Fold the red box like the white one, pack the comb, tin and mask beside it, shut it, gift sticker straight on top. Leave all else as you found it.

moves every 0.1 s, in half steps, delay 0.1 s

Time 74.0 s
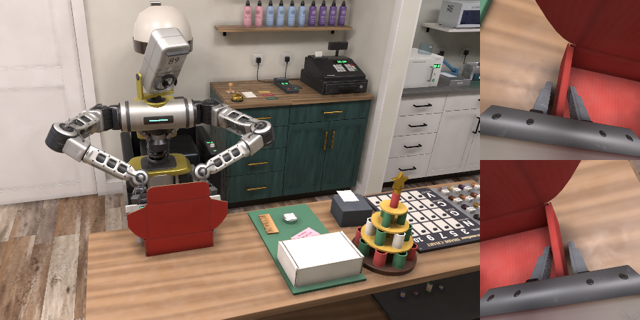C526 R427719534517581444404500470030e355639566 L480719549517581444404500471030e526651620

R499468496513502504500e503464506 L502470500513498504500
R499430496523502506500e498442511 L502432500523500506500e498446500
R500408500528500510500 L502410500530500509500
R495410507530500509540 L503412506530500509538
R474424530529498504500 L529438530521500507500
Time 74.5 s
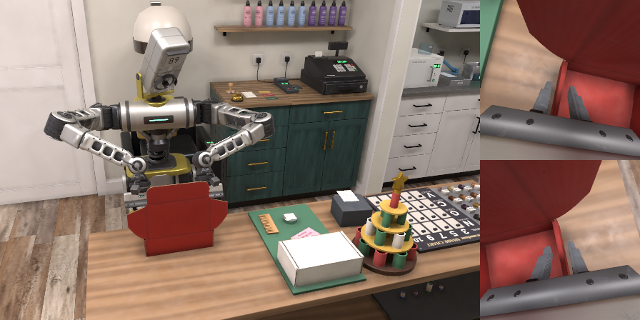C526 R427704533512590458404500471030e355629568 L480704549513590459404500471032e525642619

R450436556526498496500 L560462557512500502500
R438442571521498493500 L574474569511502502500
R435442573521500495500e415480538 L576478569511502504500e549492579
R434444571521500495500e417484541 L581486564513502504500e541496583
R440448566521500495500e425494540 L585492562514502502500e537504577
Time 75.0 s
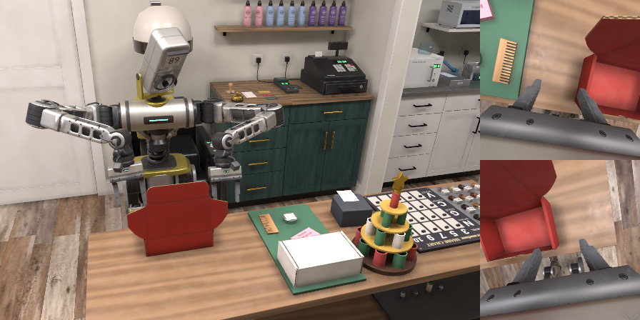C526 R412684551517597481405511471070e333622578 L499694566508596472404500472068e538637639

R462470542 L588500557514502502500e530510572
R486492514506500499500 L589506551513502504500
L593512548515502504500
R500502500 L588518547514502502500
L566544536511500502500
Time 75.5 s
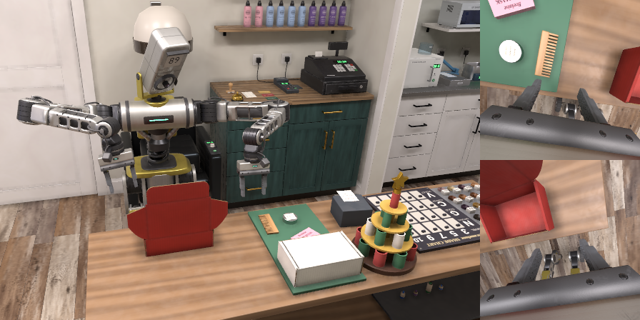C526 R407680556519597487405514471070e327622581 L523696580504599484403500474068e544641657

L542566524506500501500
L520550511
L507518503
hold
hold
hold
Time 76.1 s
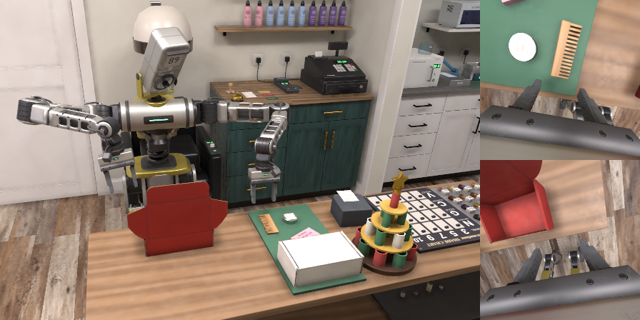C526 R407680556518597487405514471070e327622581 L529705584504599487403500474068e545644661

hold
L498498500
R498500500 L498496502
R498498502 L498496502
hold
R500500500
hold
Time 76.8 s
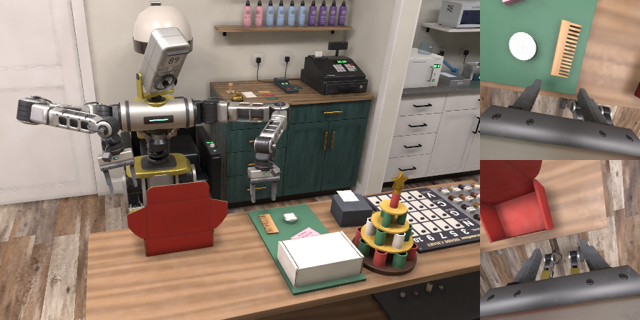C526 R406680556518597487405514471070e326622581 L528704584504599487403500474068e545644661

hold
B509500500
B523500500
B536500500
B540500500
B534500500
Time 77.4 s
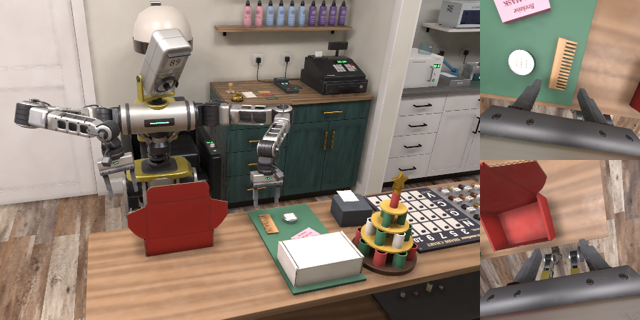C526 R410680544518597487405514471070e330622569 L532704571504599487403500474068e549644648

B519500500
hold
hold
hold
hold
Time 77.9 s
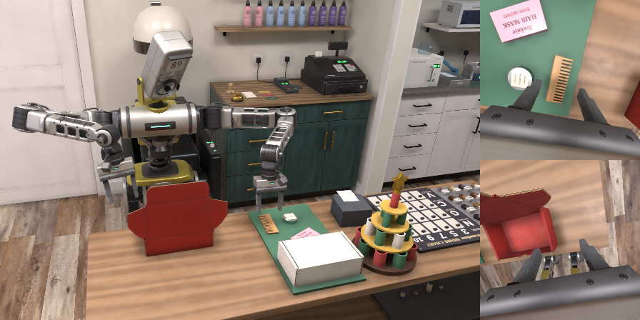C526 R411680540518597487405514471070e331622564 L533704567504599487403500475068e550644643

hold
hold
L499522504500500500497
L499546508
L499558508
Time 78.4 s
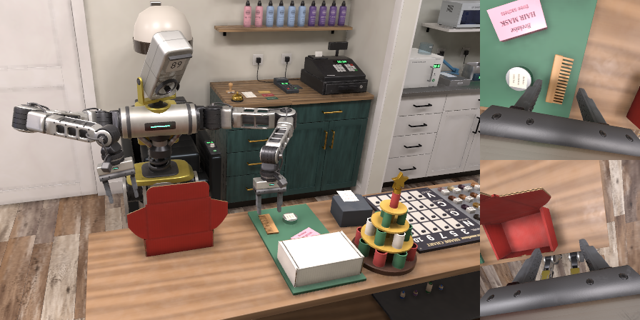C526 R411680539518597487405514471070e331622564 L533707567504599487403500474065e550644644

L499554504
L500544502
L500530500
L500516500
hold
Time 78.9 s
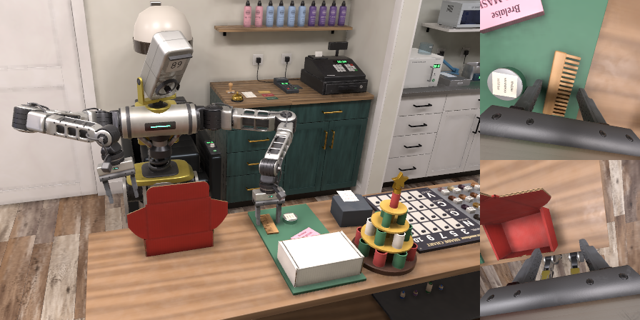C526 R411680539518597487405514471070e331622564 L533719568504599487403500474065e550648643

hold
L500500500500500500497
hold
L500500500500500500497
hold
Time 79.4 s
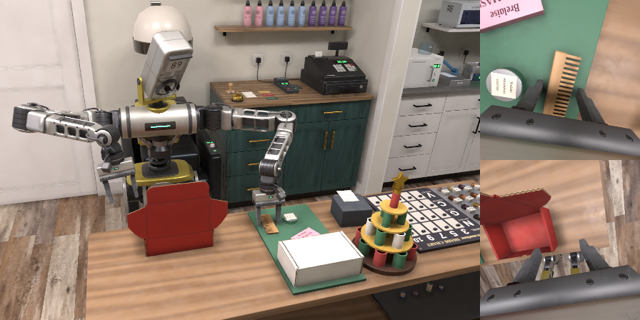C526 R411680539518597487405514471070e331622564 L533719568504599487403500474059e550648643

L500500500500500500497
hold
L500500500500500500497
hold
L500500500500500500497
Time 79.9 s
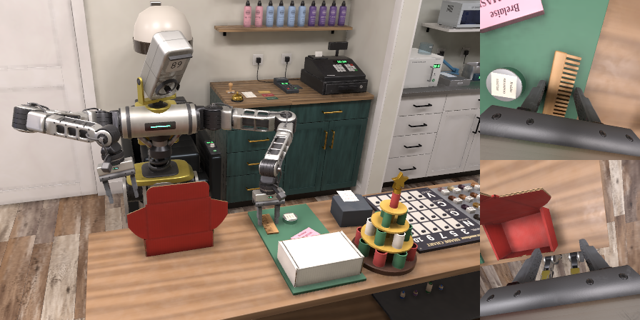C526 R411680539518597487405514471070e331622564 L533719568504599487403500474053e550648643

hold
L500500500500500500497
hold
L500500500500500500497
hold
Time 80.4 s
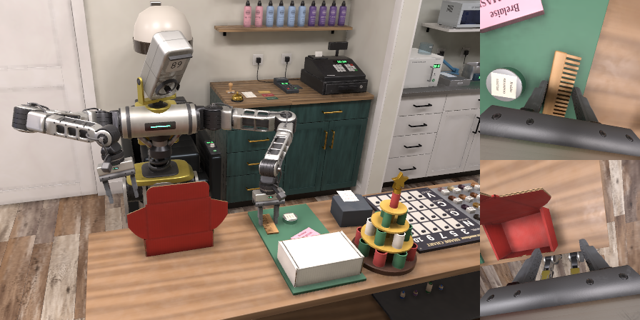C526 R411680539518597487405514471070e331622564 L533719568504599487403500475044e550648643

L500500500500500500497
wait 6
L500500502
hold
hold
hold
L500456500
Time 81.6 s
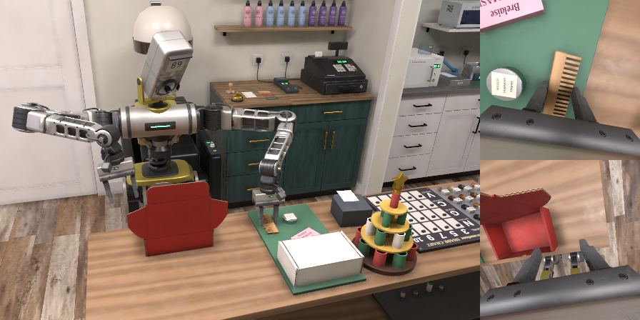C526 R411680539518597487405514471070e331622564 L533719568504599487403500475043e550648643

L496412499
L471402498
L445420501500498500500e496472486
L421448500
L403470499500498500500
